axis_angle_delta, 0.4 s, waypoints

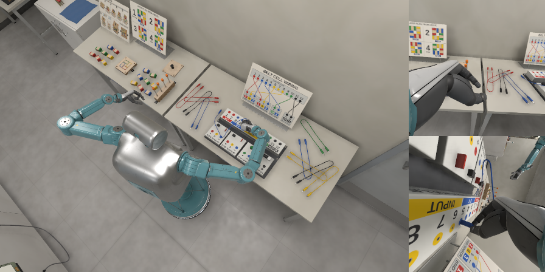R 549 -377 915, 80 23 -55, -27 96 1, 0, tips 13 40 124, 16 56 126, 6 45 62. L 375 324 1060, 6 -71 -71, -100 -9 0, 9, tips 15 -29 125, 15 -64 126, 6 -44 75. Base. Camera -159 -583 2387, 31 27 -91, 41 -90 -13

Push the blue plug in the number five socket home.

right position: 0.1 -0.2 -1.3; rotation: -0.62 0.78 -0.14 0.8; gripper: 0.0; thumb: 0.4 1.6 -0.6; index: 0.3 -1.7 -0.7; middle: 0.0 -0.1 0.1
left position: 0.1 -0.1 0.0; rotation: 0.68 0.74 0.05 0.1; gripper: 0.9; thumb: 0.0 0.0 0.0; index: 0.0 0.0 0.0; middle: 0.0 0.0 0.0
